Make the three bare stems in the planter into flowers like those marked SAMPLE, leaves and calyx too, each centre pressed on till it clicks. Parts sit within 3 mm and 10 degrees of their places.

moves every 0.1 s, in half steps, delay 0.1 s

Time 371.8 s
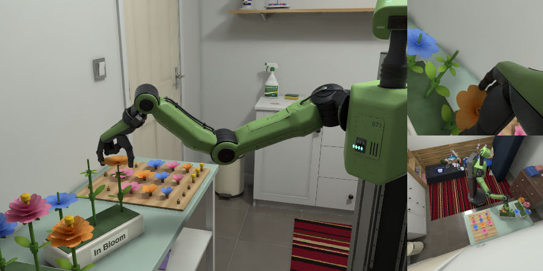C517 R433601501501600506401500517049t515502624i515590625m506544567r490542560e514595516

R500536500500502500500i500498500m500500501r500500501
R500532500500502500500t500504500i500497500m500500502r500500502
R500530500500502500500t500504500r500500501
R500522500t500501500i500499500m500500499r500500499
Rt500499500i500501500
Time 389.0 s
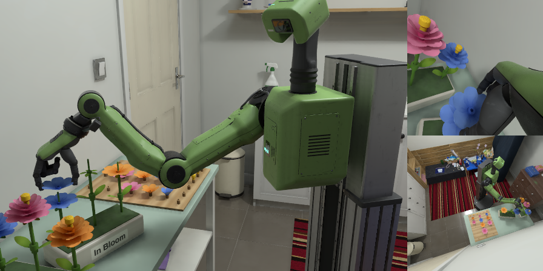C517 R405599463500600499408500461043t515506624i515585625m506544570r490540563e480600490

R504504498
R502506498
R502508498
R504510498
R504510498
R504508498
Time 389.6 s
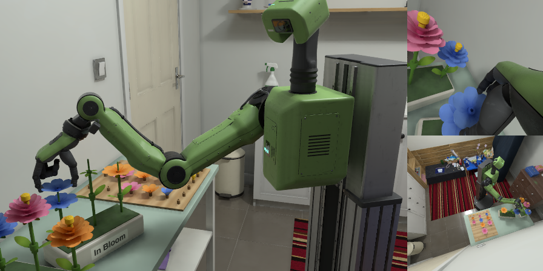C517 R404601463500600499408500462043t515506624i515585625m506544570r490540563e480600490

R504508498500502500500
R505508495
R505508495
hold
hold
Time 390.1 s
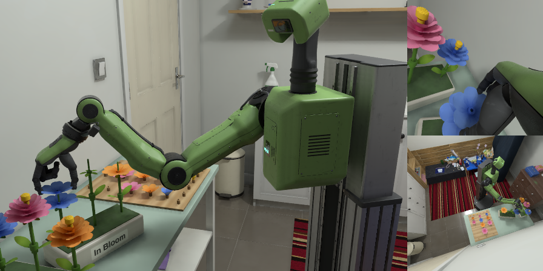C517 R404602463500600499407500462043t515506624i515585625m506544570r490540563e480602490

hold
R508504497
R508508497
R506516497
R506520497
R505522495
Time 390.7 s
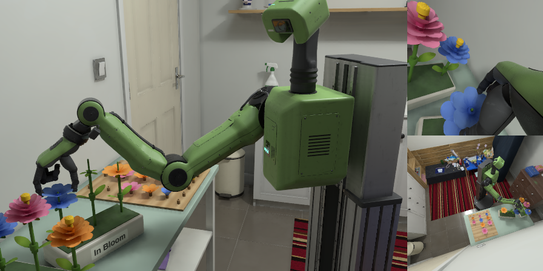C517 R404605463500600499407500462043t515506624i515585625m506544570r490540563e481603490

R505520495t500502500i500498500
R505514495t500501500i500499500
Rt500499500i500501500
Rt500498500i500502500
Rt500496500i500504500
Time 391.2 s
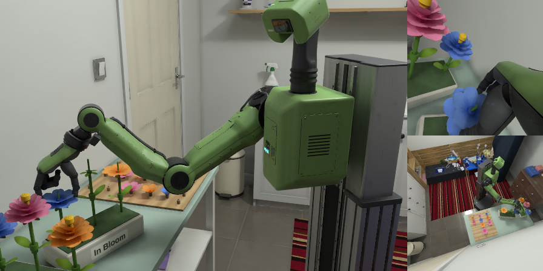C517 R404608463500600499407500462044t515505624i515586625m506544570r490540563e482605491

Rt500495500i500505500
Ri500506500m500500502r500500502
Rt500498500m500500503
Ri500502500m500500503r500500502
Rr500500502
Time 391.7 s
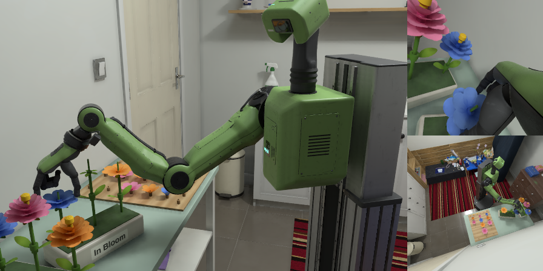C517 R404608463500600499407500462052t514501624i514593625m506543573r490540565e482605491

R507498495t501500500m500500501
R507492495
R505482495
R506476497
R506472497
R505466495
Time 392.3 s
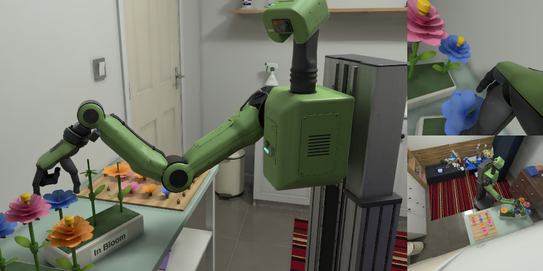C517 R404604463500600499407500462052t515501624i514593625m506543574r490540566e481602490

R505456495
R507446495
R507438495
R505438495500502500500
R506446497
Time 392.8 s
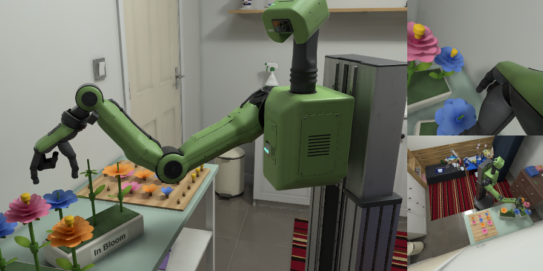C517 R404591463500600499407500463052t515501624i514593625m506543574r490540566e476593489

R506462497
R508474497
hold
R507496495
hold
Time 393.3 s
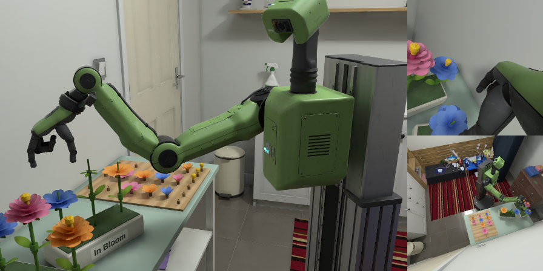C517 R404583463500600499407500463052t515501624i514593625m506543574r490540566e475588489

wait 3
R506502497 B501500496
B503500483
B507500465
R504502501 B510499448
R504502501500502500500 B512499436
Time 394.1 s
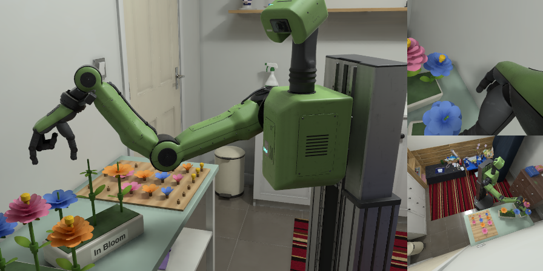C517 R402583474500600499405500469052t515501624i514593625m506543574r490540566e474588497

B513499431
R507500495 B512499430
B510500436
B508500448
R507500493 B505500467
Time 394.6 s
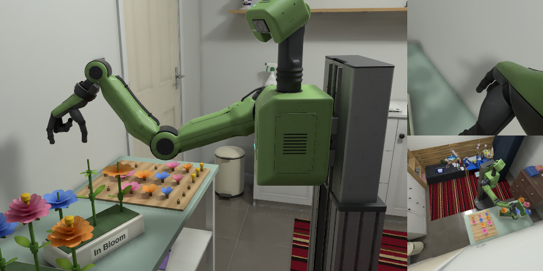C517 R399583513500600499400500492052t515501624i514593625m506543574r490540566e474588519

hold
R502502488
R505500489
hold
hold
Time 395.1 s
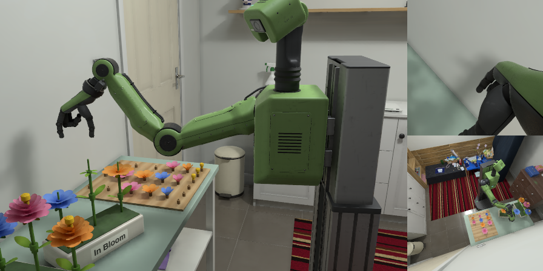C517 R400583519500600499400500495052t515501624i514593625m506543574r490540566e475588521

hold
hold
hold
hold
R506508501500502500500
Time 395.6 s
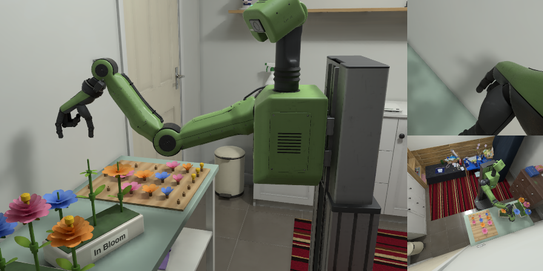C517 R399583519500600499400500495052t515501624i514593625m506543574r490540566e475588521

R505516507498506500500t500492500i501508500
R501528522498512498500t500487499i501513499
R497536537498516498500
R496546553498520498500
R496556565498524496500
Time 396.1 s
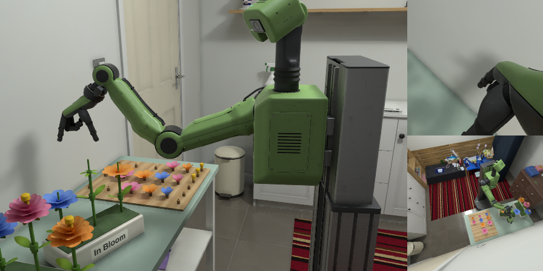C517 R398590527501600496400501506071t515488623i515606624m506543574r490540566e476592526

R499562575498526496500
R502564580498528498500
R506564584498528498500
R509564588500528498500
R513564589500526498500
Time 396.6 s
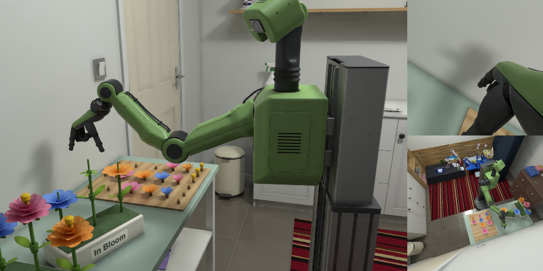C517 R398605544503600494404504527072t515488623i515606624m506543574r490540566e480599534

R517562589500526500500
R523560590502526500500
R528558593502526500500
R530556593502526500500
R534554593502524502500
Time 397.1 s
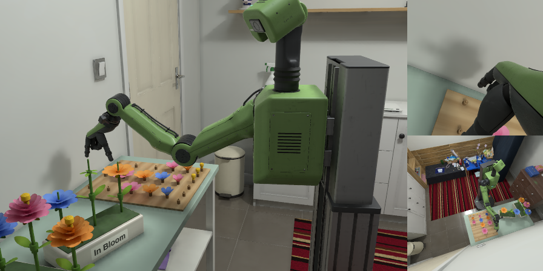C517 R401620566502600494413505549072t515488623i515606624m506543574r490540566e487606546

R540552594504524501500
R544550595504524501500
R546546591504522501500
R545542585504520501500
R544532575504518501500
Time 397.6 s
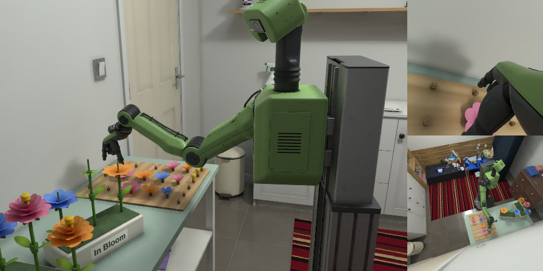C517 R409634589501600497426502567072t515488623i515606624m506543574r490540566e497613558

R540526564504514501500
R536516548502510502500
R530512534502506502500
hold
R518500512500500500500
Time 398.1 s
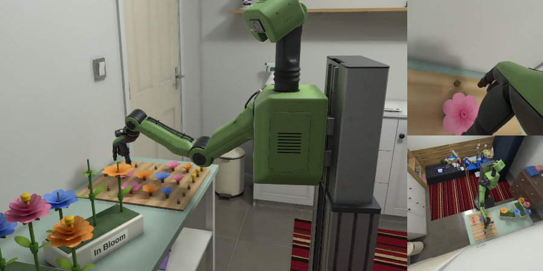C517 R414639599500600500432500573072t515488623i515606624m506543574r490540566e501614562

R515498508
hold
R515500508
R513506506500498500500t500505501i500495501m500500499r500500499
R509514507500496500500t500502501i500498501m500500501r500499500
R505524505500494500500r500499500
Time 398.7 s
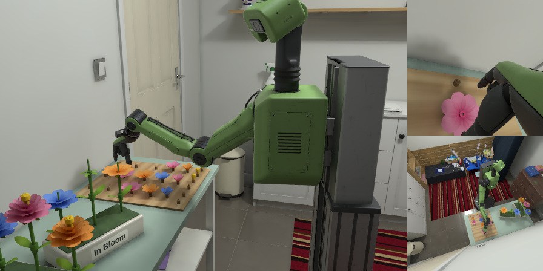C517 R414640599500600500431500573067t515491624i515602625m506543574r490540566e501614562

R503530506502492500500m500500501r500500501
R505532505502492500500t500499500
R509530507500494500500r500501500
R511524507500496500500
R513522506
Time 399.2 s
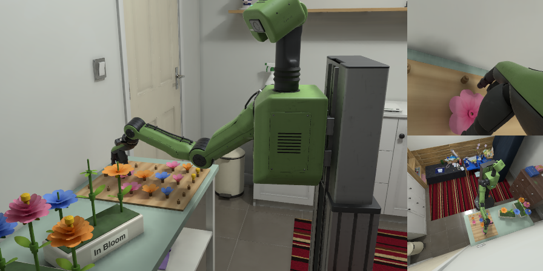C517 R411648599501600501428500569069t515489624i515604624m506543575r490540566e501615561

R513520506
R513516506
R513508506
hold
hold
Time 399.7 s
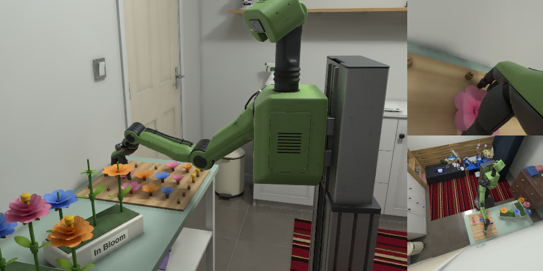C517 R411652599501600501427500569069t515489624i515604624m506543575r490541566e502616560

Rt500506501i500493501
Rt500514501i500487501
Rt500506502i500494502m500500498r500500499
Rt500501500i500499500m500500499r500499500
Rt500501499i500498499
R515498508t500506499m500500501
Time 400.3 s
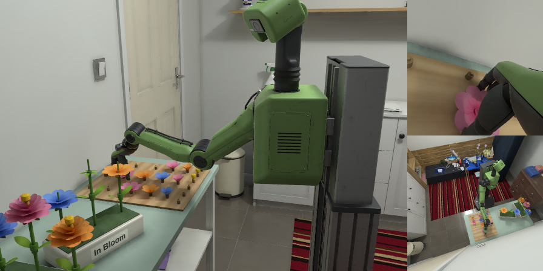C517 R411652599501600501427500569057t515498625i515595627m506543573r490540566e502616560

Rt500498500i500504499
Rt500498501i500505500m500500498r500501498
R515496506t500503501i500499501m500500497r500500497
R513490506t500507500i500493500m500500497r500500497
R513484506i500494500m500500497r500500497
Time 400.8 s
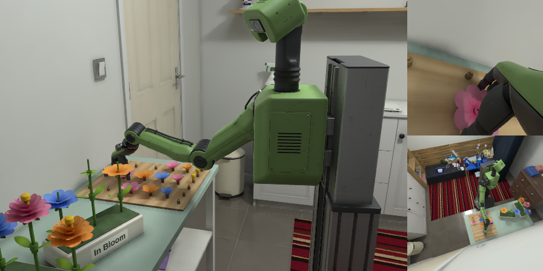C517 R412651599501600501427500569054t515500626i515595626m506543572r490540564e502616561

R513478508t500504499m500500497r500501498
R515474508r500501498
R513462506
R511450505i500497500
R505436493498496500500
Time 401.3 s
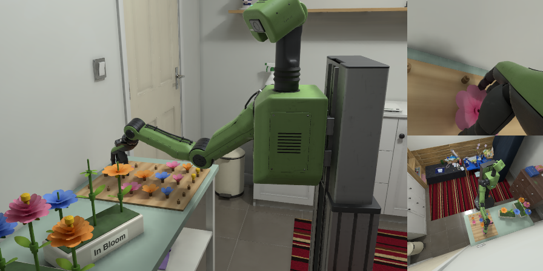C517 R411645599501600501427500569050t515503624i515593626m506543569r490541561e500614561

R498426482498492500500
R488420467498486500500t500504500i500496500
R483420458500482500500
R482418452500480500500
R486416451500480500500
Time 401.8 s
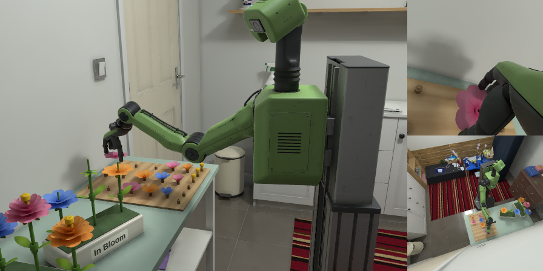C517 R406628592501600501422500563050t515503624i515592625m506543569r490541561e494608559

R490414451500480500500
R492416449498480500500
R496416450498480500500
R500416450500480500500
R504414449500482500500
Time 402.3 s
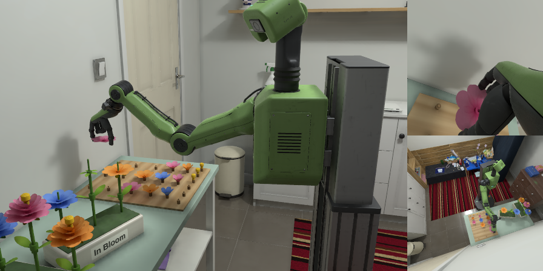C517 R401604576501600502412500547050t515503624i515592625m506543569r490541561e483596551

R506416449498482500500
R510418450498484500500
R512424454500484500500
R513434460500486500500
R514448468498490500500
